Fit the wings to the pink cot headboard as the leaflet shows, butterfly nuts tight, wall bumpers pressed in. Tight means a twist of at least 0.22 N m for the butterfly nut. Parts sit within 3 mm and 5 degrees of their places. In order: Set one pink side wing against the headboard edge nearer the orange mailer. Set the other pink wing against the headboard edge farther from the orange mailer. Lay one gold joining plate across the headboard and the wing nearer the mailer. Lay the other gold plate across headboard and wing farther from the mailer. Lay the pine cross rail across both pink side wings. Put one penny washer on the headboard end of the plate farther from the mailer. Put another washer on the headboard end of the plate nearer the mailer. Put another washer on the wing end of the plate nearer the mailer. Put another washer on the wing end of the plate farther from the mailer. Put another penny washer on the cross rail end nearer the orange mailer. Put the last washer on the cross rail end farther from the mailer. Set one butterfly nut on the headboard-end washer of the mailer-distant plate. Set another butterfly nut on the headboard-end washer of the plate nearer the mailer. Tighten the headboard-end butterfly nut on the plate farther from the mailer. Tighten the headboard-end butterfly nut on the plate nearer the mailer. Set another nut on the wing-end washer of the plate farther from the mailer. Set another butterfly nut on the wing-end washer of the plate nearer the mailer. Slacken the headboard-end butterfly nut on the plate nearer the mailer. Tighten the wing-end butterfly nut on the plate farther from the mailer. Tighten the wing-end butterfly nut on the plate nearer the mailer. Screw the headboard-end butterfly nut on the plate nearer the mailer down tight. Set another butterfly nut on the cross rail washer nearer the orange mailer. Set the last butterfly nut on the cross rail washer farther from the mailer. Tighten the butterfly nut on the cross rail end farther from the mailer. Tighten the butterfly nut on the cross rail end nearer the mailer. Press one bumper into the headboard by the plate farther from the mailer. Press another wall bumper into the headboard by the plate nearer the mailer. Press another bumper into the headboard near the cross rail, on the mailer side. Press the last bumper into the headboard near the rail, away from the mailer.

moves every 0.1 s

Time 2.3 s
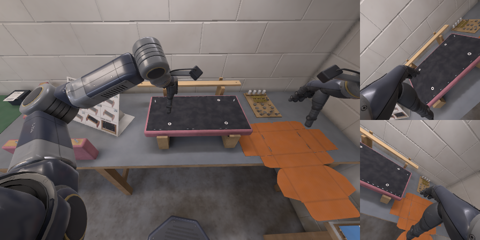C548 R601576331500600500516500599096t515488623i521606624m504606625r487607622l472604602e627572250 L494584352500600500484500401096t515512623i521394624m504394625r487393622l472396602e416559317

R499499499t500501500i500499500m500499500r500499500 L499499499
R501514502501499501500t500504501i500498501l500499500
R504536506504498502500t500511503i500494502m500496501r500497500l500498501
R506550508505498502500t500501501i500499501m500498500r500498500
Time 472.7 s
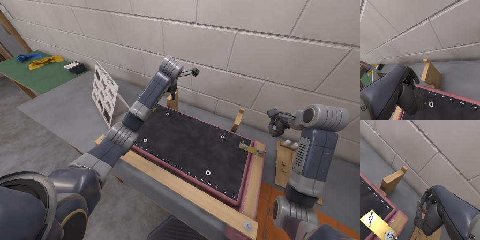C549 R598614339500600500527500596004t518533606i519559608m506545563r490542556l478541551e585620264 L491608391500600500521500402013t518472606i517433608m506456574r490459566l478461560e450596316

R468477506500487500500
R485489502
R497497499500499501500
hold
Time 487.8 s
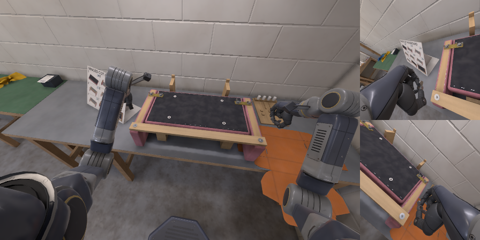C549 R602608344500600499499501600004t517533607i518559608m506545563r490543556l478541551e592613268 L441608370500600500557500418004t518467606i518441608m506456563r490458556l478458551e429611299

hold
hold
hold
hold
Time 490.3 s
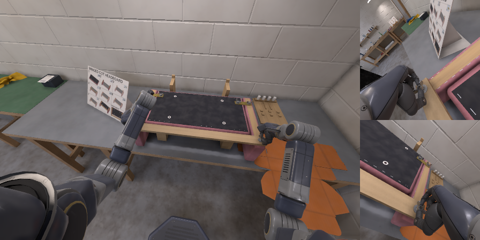C548 R603639344499600500524501597004t517533607i518559608m506545563r490543556l478541551e578627255 L440640368499600500597501474004t518467606i518441608m506456563r490458556l478458551e440619293

R500503500 L500503502
R500503500 L500503500
R500504499 L499504498
R500503499 L499504498
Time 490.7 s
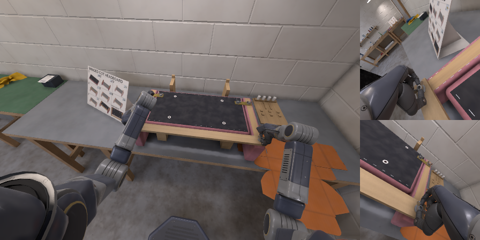C548 R603641344500600500524500597004t517532607i518558607m506545563r490543556l478541551e577627255 L440641369499600500597501474004t518467606i518441607m506456563r490458556l478458551e440619294

R500503499
R500502499500503500500 L500503499499503499500e496500499
R500502498500519500500 L500502499500519499500e489506487
R500502498499537500500 L500501500500536500500
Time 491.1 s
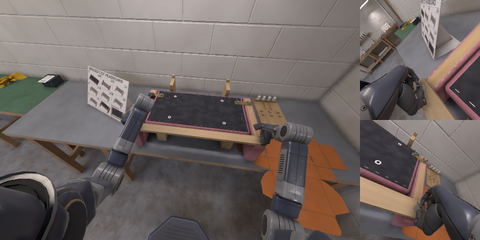C548 R603641344500600500542500591004t517532607i518558607m506545563r490543556l478541551e576628254 L440642369500600500589500455004t518467606i518441608m506456563r490458556l478458551e438621291

R499502498499545500500 L499500500500544500500
R499502498500546500500 L499500500500545500500
R499502498500546500500t501503498i501495498 L500500499501545500500
R499502498500546500500e500490526 L500500500501546500500
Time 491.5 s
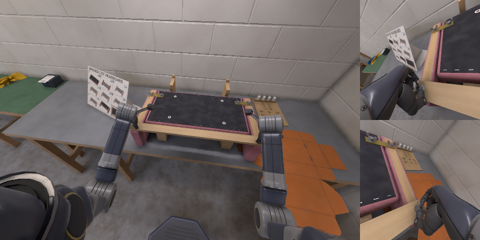C548 R603641344500600500591500542004t517532607i518559607m506545563r490543556l478541551e573626261 L440642370500600500540500408003t519467606i518441607m506456563r490458556l478458551e433626279

R499502498500546500500 L500500500500546500500
R499501498500543500500 L500499500501542500500e483497495
R499499498499527500500 L499497500501526499500
R499496499 L499494500
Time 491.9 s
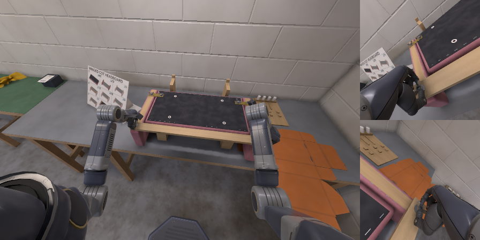C549 R603640343500600500600500494004t517533606i518559608m506545563r490543556l478541551e572621272 L440642369500600500491500400004t519467606i518441608m506456563r490458556l478458551e428626275

R500497499500502501500 L500494499500501500500
hold
hold
R500498498i501496498 Lt499497499i501503498m500499500r500499500
Rt500501499i500499499 Lt499499499i500501499
